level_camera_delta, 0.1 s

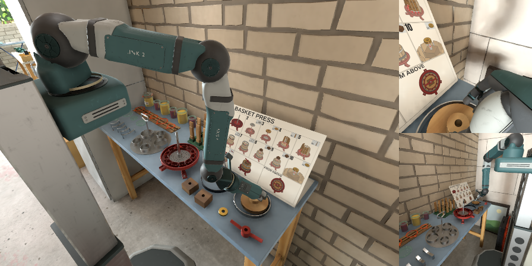R 171 656 547, 32 84 44, 81 0 -58, 35, tips 15 12 124, 15 81 126, 7 43 74. Base. Camera 1535, -4 55 84, 100 7 0

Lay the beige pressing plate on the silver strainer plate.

R500501499500500500501t500500500i500500500m500500499
